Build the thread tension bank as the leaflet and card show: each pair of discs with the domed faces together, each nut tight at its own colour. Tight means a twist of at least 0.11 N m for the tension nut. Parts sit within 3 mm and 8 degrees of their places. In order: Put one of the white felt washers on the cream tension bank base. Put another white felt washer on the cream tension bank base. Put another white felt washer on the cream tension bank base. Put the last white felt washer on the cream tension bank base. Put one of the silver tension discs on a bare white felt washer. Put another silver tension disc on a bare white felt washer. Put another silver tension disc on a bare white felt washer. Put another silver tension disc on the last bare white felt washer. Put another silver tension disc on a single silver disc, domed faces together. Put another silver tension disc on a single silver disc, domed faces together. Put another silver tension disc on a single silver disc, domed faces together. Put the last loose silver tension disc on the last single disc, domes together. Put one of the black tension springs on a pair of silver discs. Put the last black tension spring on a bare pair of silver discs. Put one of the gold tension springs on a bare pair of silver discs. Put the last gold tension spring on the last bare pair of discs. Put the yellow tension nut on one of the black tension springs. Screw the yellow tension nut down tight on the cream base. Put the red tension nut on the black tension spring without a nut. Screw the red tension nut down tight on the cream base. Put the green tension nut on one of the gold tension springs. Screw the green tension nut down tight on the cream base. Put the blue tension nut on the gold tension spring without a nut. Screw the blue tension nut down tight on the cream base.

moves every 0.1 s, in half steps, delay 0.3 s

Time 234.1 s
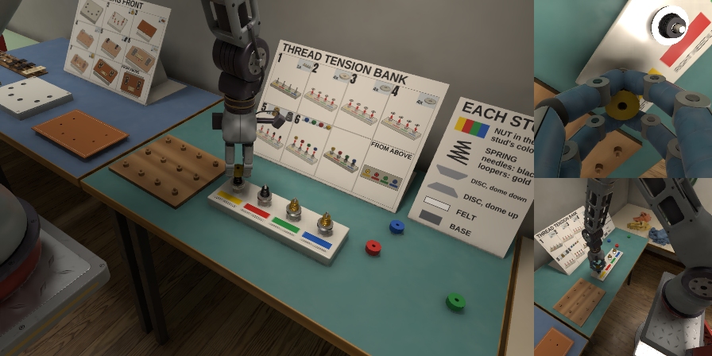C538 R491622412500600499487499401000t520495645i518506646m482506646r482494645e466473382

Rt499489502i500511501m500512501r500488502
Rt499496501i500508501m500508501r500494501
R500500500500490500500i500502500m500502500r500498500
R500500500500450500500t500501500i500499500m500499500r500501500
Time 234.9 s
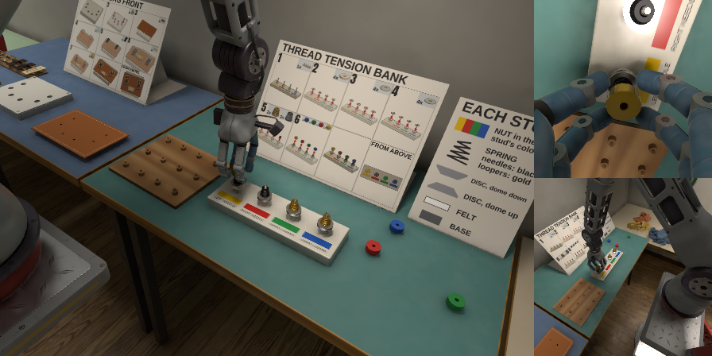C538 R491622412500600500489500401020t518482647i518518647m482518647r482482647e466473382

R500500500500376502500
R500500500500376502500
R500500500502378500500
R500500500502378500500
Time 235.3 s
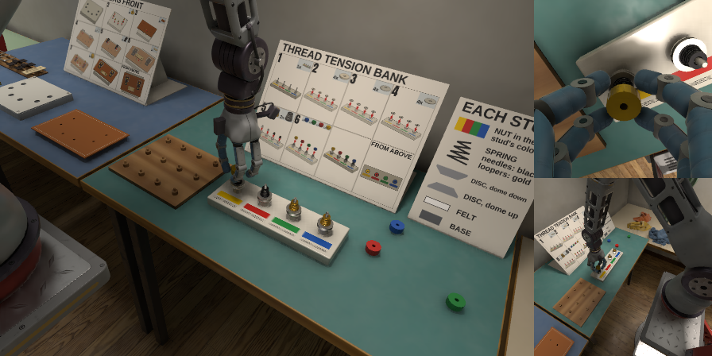C538 R491622412500600500571500429019t518483647i518517647m482517647r482483647e466473383

R500498500500378500500
R500500500500376500500
R500500500502376502500
R500500500500378502500
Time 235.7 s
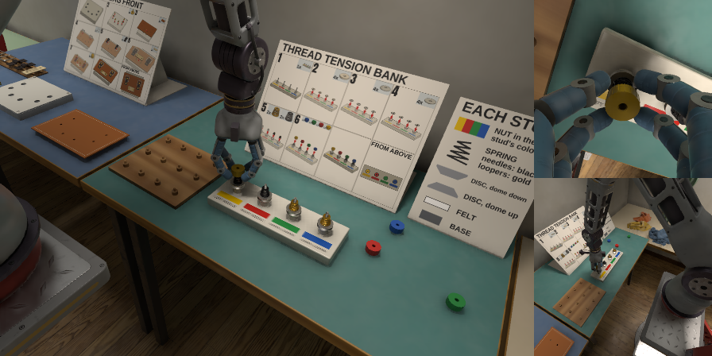C538 R491621412501600500598500521019t518483647i518517647m482517647r482483647e466473382

R500500500500378500500
R500500500502376500500
R500500500502376500500
R500498500500378500500
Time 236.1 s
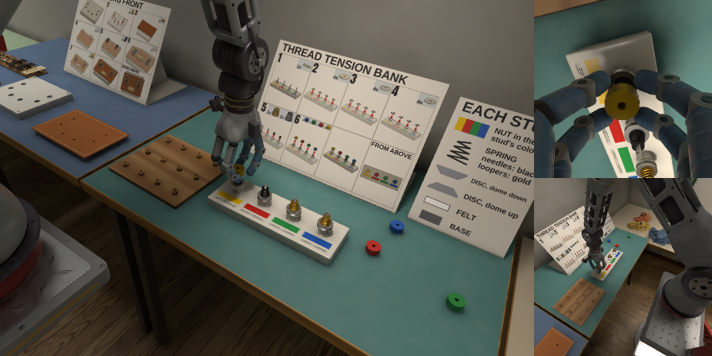C538 R491622412500600500554500584019t518483647i518517647m482517647r482483647e466473382

R500500500500378500500
R500500500500378502500
R500500500500376500500
R500500500500376500500
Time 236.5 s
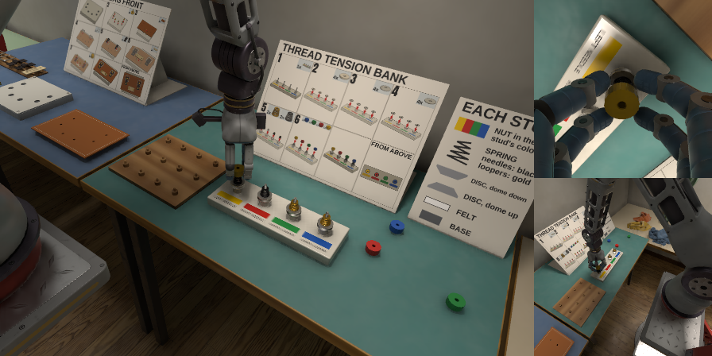C538 R491621412500600500458500591019t518483647i518517647m482517647r482483647e466472382

R500500500500378500500
R500500500500378500500
R500500500502376500500t500503500i500498500m500498500r500502500
R500500500502376502500t500506500i500495500m500495500r500506500
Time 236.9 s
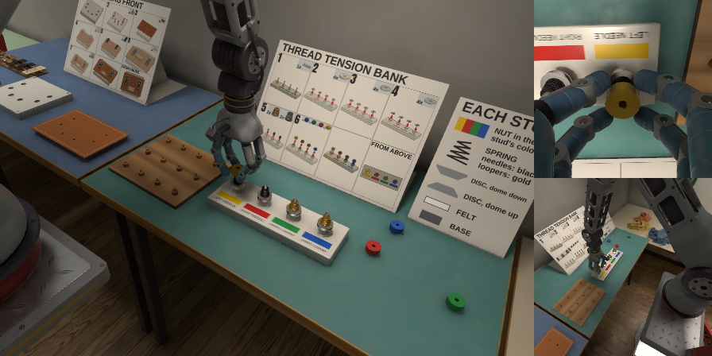C538 R491621412500600500403500524019t518483647i518517647m482517647r482483647e466473382

R500500500500386502500t500506500i500495500
R500500500500428500500t500506500i500495500m500495500r500506500
R500500500500472500500t500506500i500495500m500495500r500506500
Rt500500499i500497500m500495500r500506500
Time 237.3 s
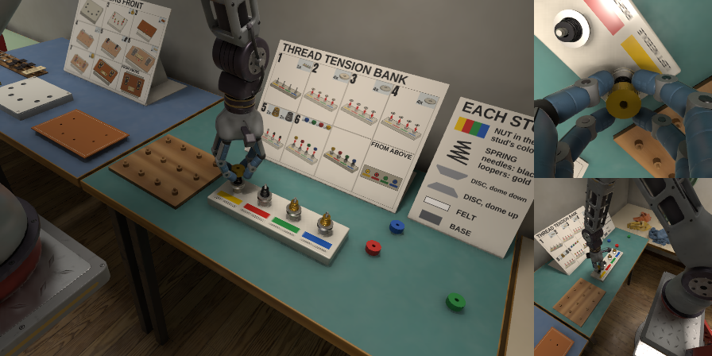C538 R491621412499600500413499450010t518488647i518514647m482514647r482487647e466473382

Rt500499499i500500499m500495499r500501499
R500500500500508500500i500500499m500494499
R500500500500550498500t500505499i500494498m500495498r500507497
R500502500500594498500t500511496i500485494m500487494r500516493
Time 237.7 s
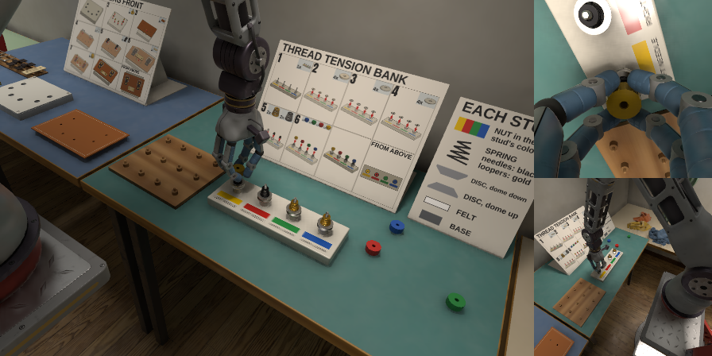C538 R491621412499600500420499440007t519489647i518512647m482509647r482490647e466473382

R500502500500618500500t500516493i500477490m500479489r500524489
R500500500500622500500t500516492i500477488m500478488r500522488
R500500500498624500500r500521489
R500498500498624500500i500479489
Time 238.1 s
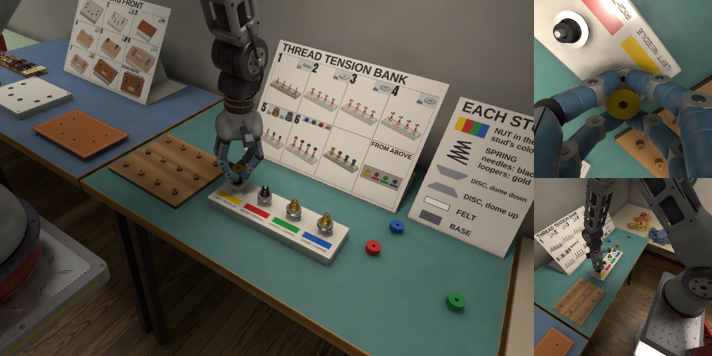C538 R491622412500600500400500503000t519494645i518507646m482504645r482497645e466473382

R500498500500622500500
R500498500500622500500
R500498500500624500500
R500500500498624500500
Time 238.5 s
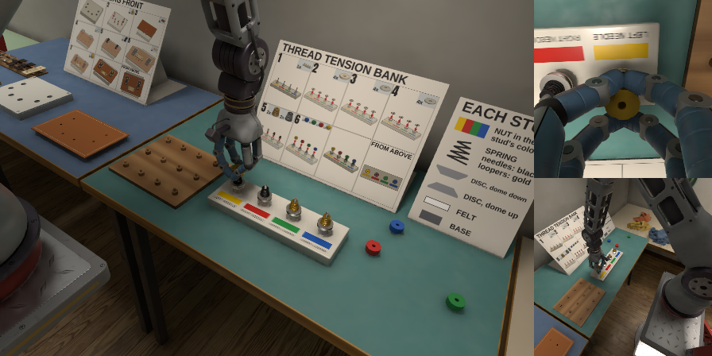C538 R491622412500600500431500572000t520495645i518507645m482503644r482497645e466473382

R500500500498622500500
R500498500500622500500
R498498500500624500500
R498500500500624500500
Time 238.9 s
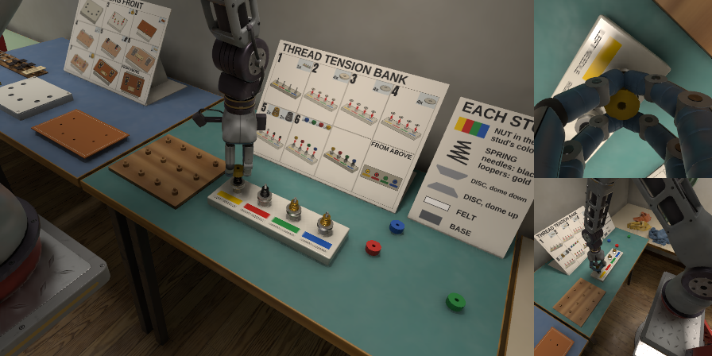C538 R491622412500600500524500597000t520495645i518507645m482503644r482497645e466473383

R498500502498622500500
R498498502498622500500
R500500502500624500500
R500500502500624498500
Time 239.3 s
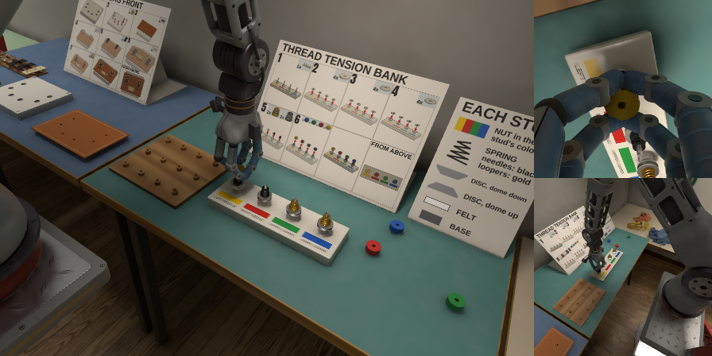C538 R491622412500600500591500542000t520495645i518507645m482503644r482497645e466473382

R500500502498622498500
R500500504498622500500
R500500504500624500500
R500500504500624498500
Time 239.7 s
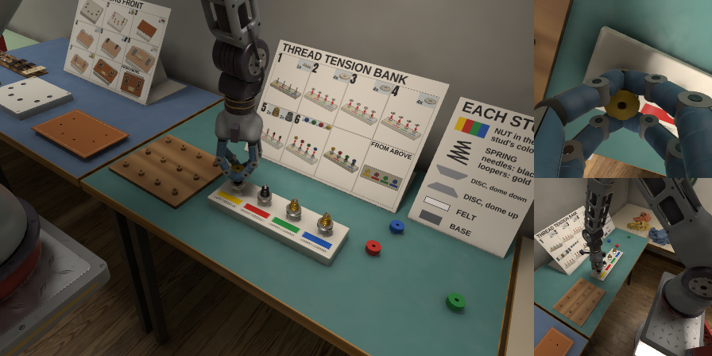C538 R491622412500600499589500455000t520495645i518507645m482503644r482497645e466473383

R500500504500622498500
R502500502500622500500
R502500502500624500500t499506496i500486493m500489494r500512493
R502500502498616500500t499496500i500499499m500503500r500497499
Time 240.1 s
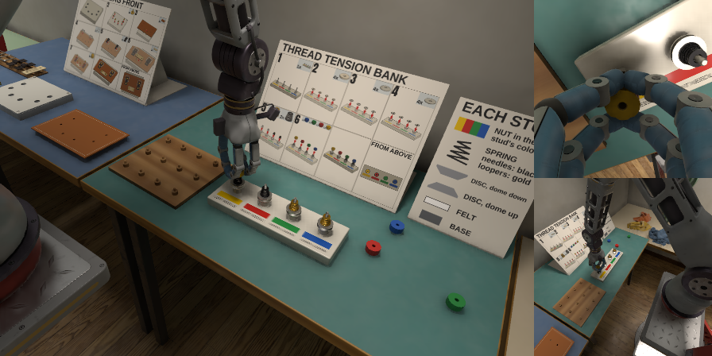C538 R491622412500600500532500405000t520495645i518507645m482504644r482498645e466473383

R502500502498574500500t499489502i500509501m500512502r500487501
Rt499488502i500511501m500514503r500485502
R502498502t498489502i500511502m500515503r500484503
Rt499495501r500489502
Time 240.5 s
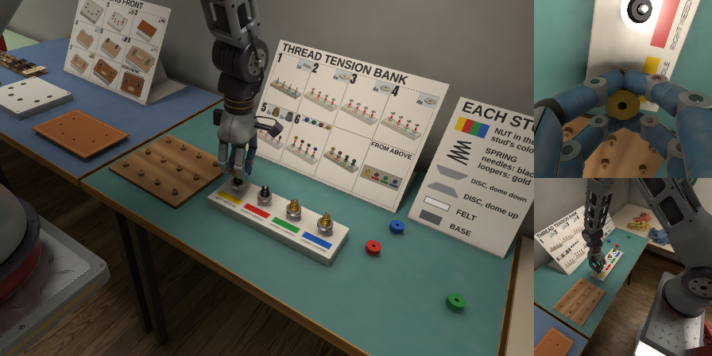C538 R491622412499600499456499410007t519488646i518511646m482508645r482493645e466473383

R500500500500492500500t499500500i500501500m500502500r500497500
R500500500502450500500t500502500m500499500r500501500
R500500500502406500500i500498500r500503500
R500500500502382500500i500499500r500502500
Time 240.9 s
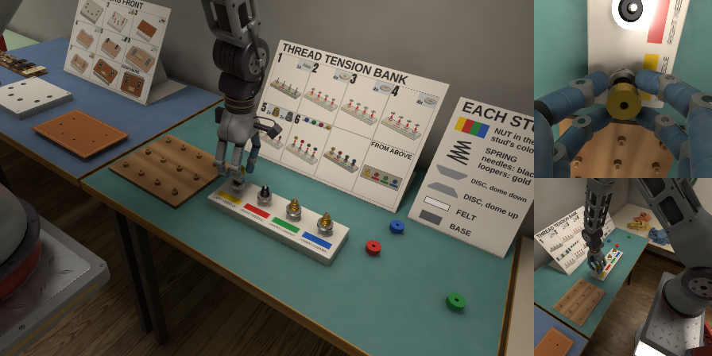C538 R491622412500600500458499409021t518481647i518519647m482519647r482480647e466473383

R500500500500378500500m500499500
R500500500500378500500
R500500500502378500500
R500500500502378500500
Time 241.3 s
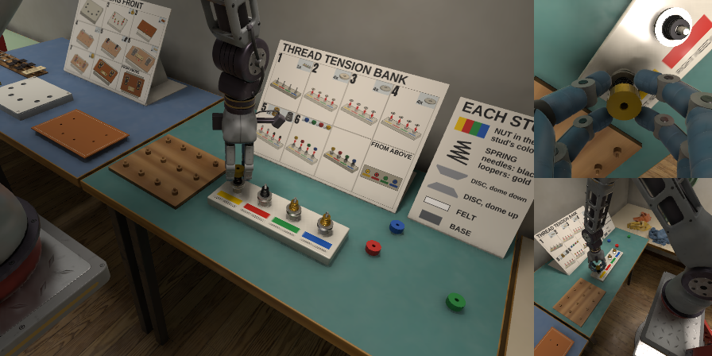C538 R491622412500600500533500406018t518483647i518517647m482518647r482482647e466473383

R500498500502376500500
R500498500500376502500
R500500500500378502500
R500500500500378500500
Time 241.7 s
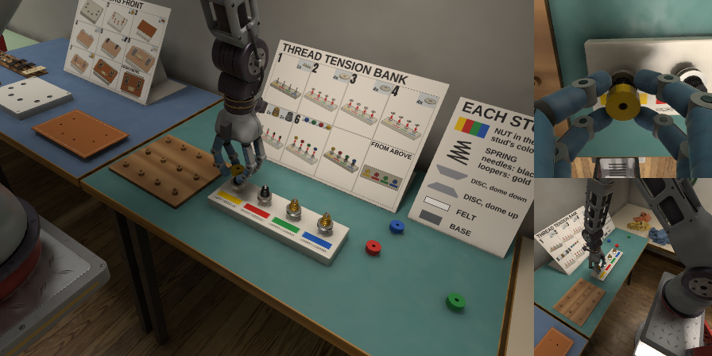C538 R491622412500600500594500467018t518483647i518517647m482517647r482483647e466473382

R500500500502378500500
R500500500502378500500
R500500500500378500500
R500498500500376500500
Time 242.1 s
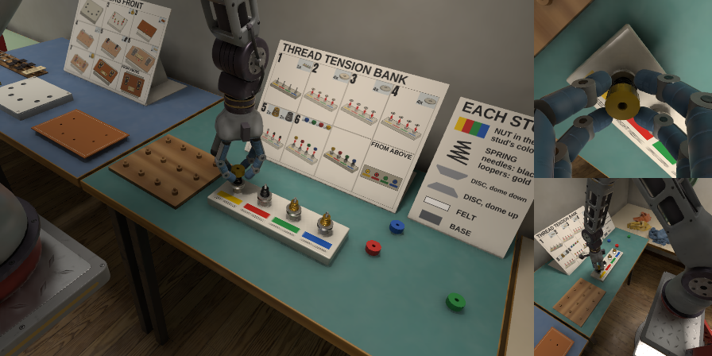C538 R491622412500600500585500552018t518483647i518517647m482517647r482483647e466473382

R500498500500376502500
R500500500500378502500
R500500500502378500500
R500500500502378500500
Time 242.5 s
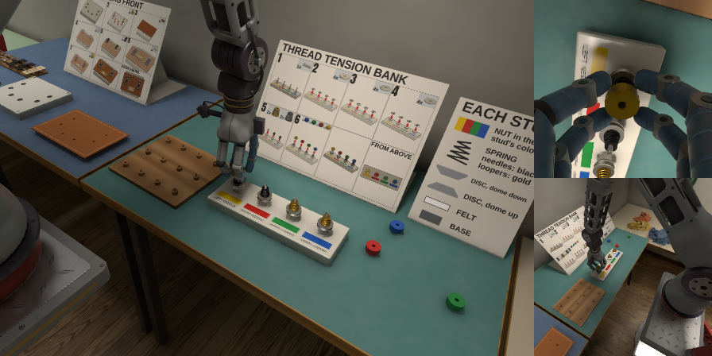C538 R491621412500600500501500600018t518483647i518517647m482517647r482483647e466473382

R500500500500378500500
R500500500500378500500
R500500500500378500500
R500500500500376500500
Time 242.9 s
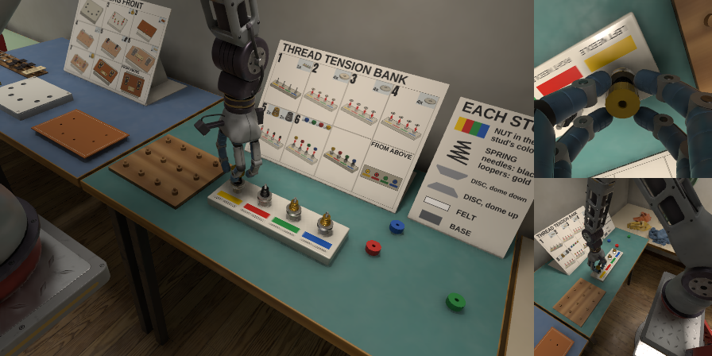C538 R491621412500600500431500572018t518483647i518517647m482517647r482483647e466473382

R500500502500376500500t500502500i500498500m500498500r500503500
R500498500502378502500t500506500i500495500m500494500r500506500
R500498500502386502500i500495500
R500500500500426500500t500506500i500495500m500494500r500506500
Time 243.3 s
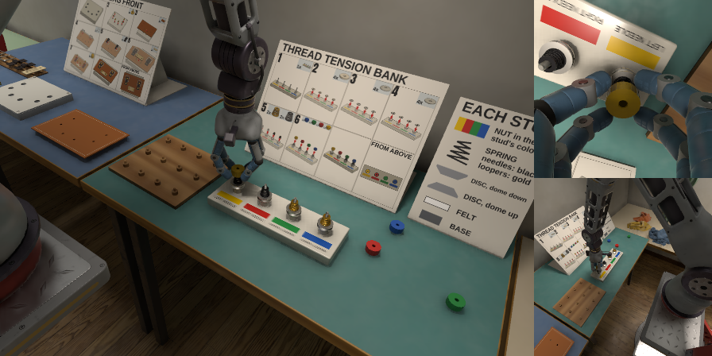C538 R491621412500600500400500491017t518484647i518517647m482517647r482483647e466473382

Rt500501500i500494500m500494500r500506500
R500500500i500494500m500494500r500506500
Rt500502499i500498499m500498499r500504499
R500500500500508500500t500508497i500492496m500491496r500509496
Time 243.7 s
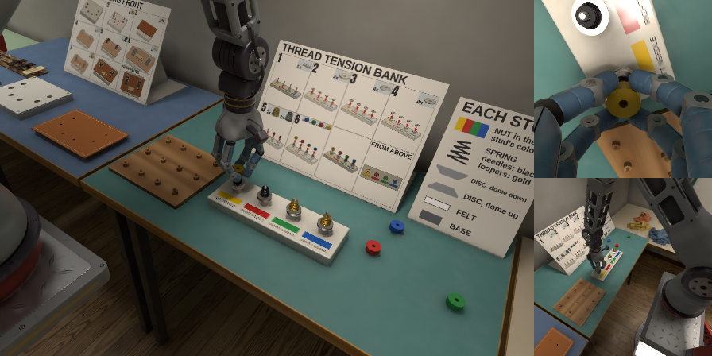C538 R491621412500600500420500440006t518490647i518512647m482510647r482490647e466472382

R500502500500550500500t500512495i500486493m500486493r500515492
R500502500500594500500t500513495i500483492m500484492r500516492
R500500500500618500500t500512495i500483492m500484492
R500500500498622500500t499513494i500481491m500483491r500516492
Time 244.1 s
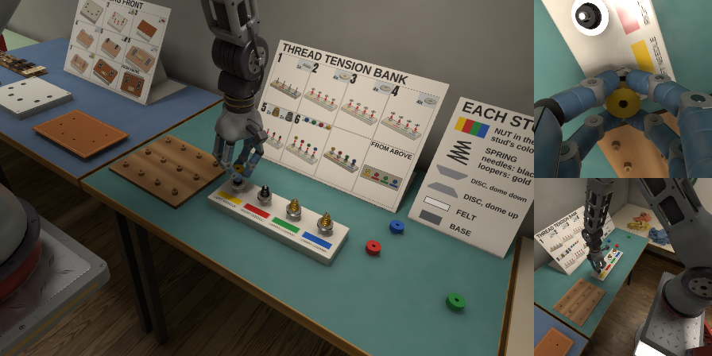C538 R491621412500600500412500453002t519492646i518510646m482507646r482493646e466473382

R502500500498622498500t499512494i500480490m500481490r500519490
R500500500498622498500t499512493i500480489m500480489r500520489
R500500500500622500500
R500500500500622500500
